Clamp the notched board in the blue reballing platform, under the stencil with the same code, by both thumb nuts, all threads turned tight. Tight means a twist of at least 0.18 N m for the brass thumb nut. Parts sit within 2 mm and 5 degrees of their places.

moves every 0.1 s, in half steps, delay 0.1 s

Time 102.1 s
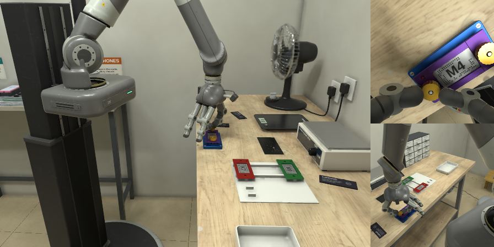C522 R527603497500600500420500441017t500477658i530610667m500518660r470610668e471453506

R499502502500602500500
R499502502500570500500
R500502500500526500500
hold
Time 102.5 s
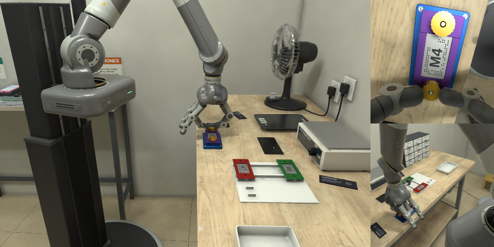C522 R527603497500600500400500498017t500478658i530610667m500518660r470610668e470454512

hold
R500500500500496500500t500501499m500498499
R500502500500488500500t500501500m500499500
R500502500499452502500t500499500m500501500
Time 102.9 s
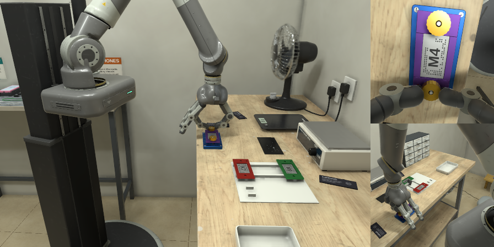C522 R527603497500600501400500496017t500478658i530610667m500518660r470610668e470454512

R500502500499412502500t500497500m500503500
R501502498499396502500t500495500m500505500
R501502498499394502500t500493501i500503498m500508500r500503498
R501500498499394502500t500495500i500508494m500506500r500508494
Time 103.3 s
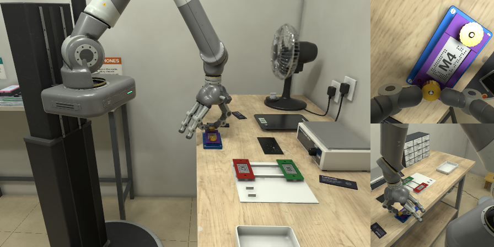C522 R527603497499600499422499437023t500474658i530610667m500521660r470610668e472453505

R500500500499396502500t500498500i500510493r500511492
R500500500500396500500i500509494r500510492
R501500498500396500500i500506495r500507494
R501500498499396502500i500504497r500503497
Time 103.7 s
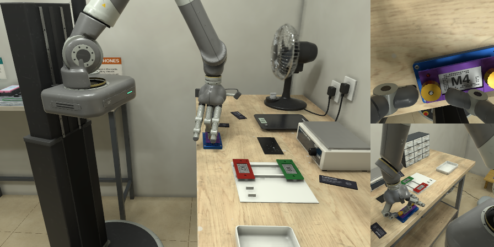C522 R527604497500600498491498400031t500471658i530621660m500526660r470621660e473452498

R500500500497396500500i500502498r500505496
R502500501498396499500i500505496
R500500500498396499500i500503497
R500502500500396500500e503498453
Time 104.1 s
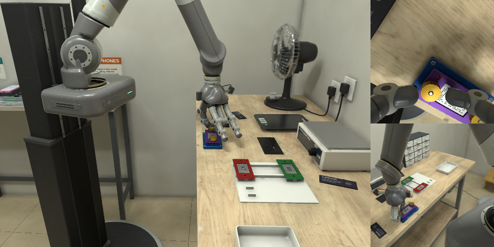C522 R527604497503600497566496425031t500471658i530623658m500526660r470624658e473451491

R502502501501396498500
R500500500501396498500
R500500500500398497500
R499500502501398498500
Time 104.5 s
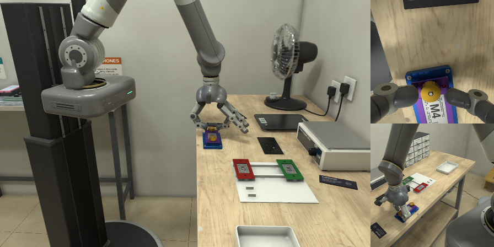C522 R527604497505600500600495495031t500471658i530625657m500526660r470625657e474451481

R499502502500396500500
R500502500501396498500
R500502500501396498500
R498500499503396500500
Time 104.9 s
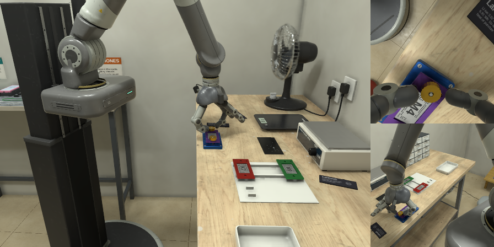C522 R527604498505600504573493568031t500471658i530625657m500526660r470625657e475453469

R497500500503396500500
R500500500503398500500
R500502500503400500500
R500502500502402501500
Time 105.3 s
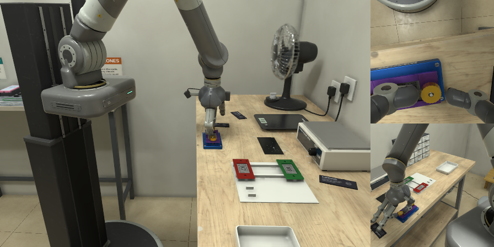C522 R527604498500600508502492600031t500471658i530625657m500526660r470625657e477458456

R498502499502402501500
R498500499502400501500
R498500499502400501500t500502500m500498500
R500502500502400501500t500505500m500495500
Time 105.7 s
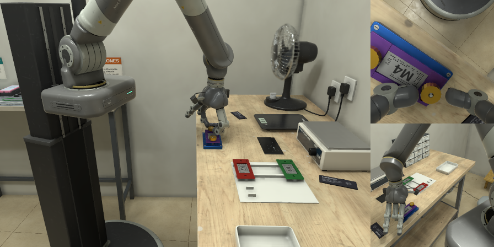C522 R526604497494600507433491573031t500471658i530625657m500526660r470625657e480464449

R499502502502400501500
R500500500500428500500t500504500m500495500
R500500500500470500500t500498500m500495500
Rm500495500
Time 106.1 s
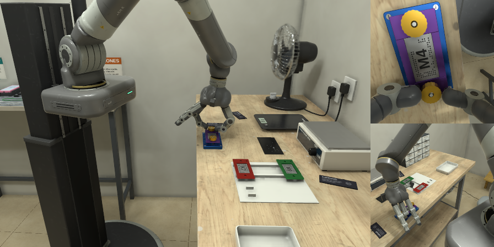C522 R527604497490599502403490521023t500475658i530625657m500521660r470625657e482467446

Rt500502498i500499501m500495498r500498501
Rt500509495i500493506m500488493r500495504
R500500500500526500500t500511495m500487492r500493506
R500500500500560500500t500508497i500493506m500491496r500492506
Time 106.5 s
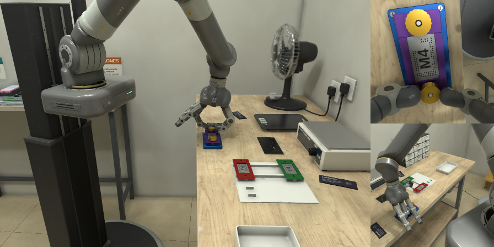C522 R526605497490599503405490528019t500476657i530620661m500518658r470621660e482467447

R500500500500578500500t500508497i500492506m500491496r500492506e492488504
R500500500500580500500t500509496i500492506m500488495r500492506
R500500500500580500500t500510496i500492506m500486494r500492505
R500500500500582500500t500512494i500492505m500484492r500492505
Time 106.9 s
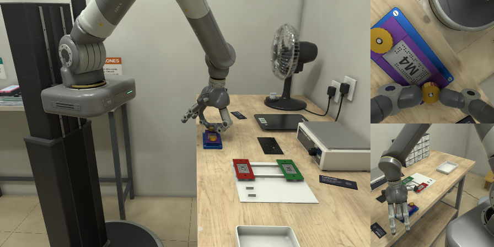C522 R527604498494599508438490578018t500476657i530612667m500518659r470612667e479463449

R500502500500582500500t500513494i500492505m500481491r500492505
R500502500500580500500t500514493i500493504m500480490r500492505
R500500500500580500500t500513493i500493504r500492505
R500502500500582500500i500494503r500491504
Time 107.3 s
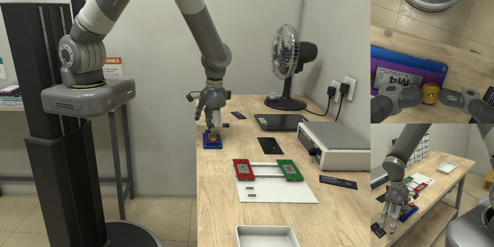C522 R527604498500599511494489599017t500477658i530603673m500518659r470602673e477458454

R501502498500582500500i500495503m500481490r500493503
R501502498499582502500t500512494i500496502m500482491r500495502
R501502498499582502500t500513493i500497501m500480489
R501502498499582502500
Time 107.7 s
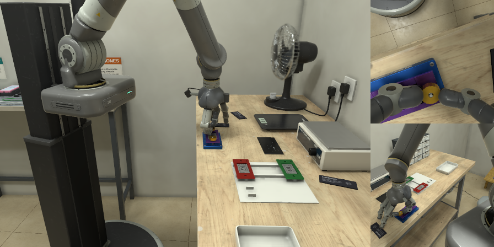C522 R527604498506599509553489584018t500477658i530597675m500518659r470595676e475454464

R500502500499584502500i500498500
R500502500497584500500i500498501
R497504500499582502500
R497504500499582502500
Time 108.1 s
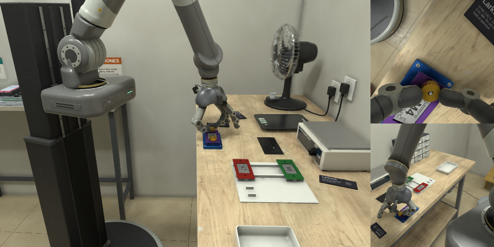C522 R528604497510599505592489537017t500476658i530595676m500517658r470595676e473451476

R498504499499584502500m500481491
R498504499499584502500
R497504500499584502500
R499504502499582502500
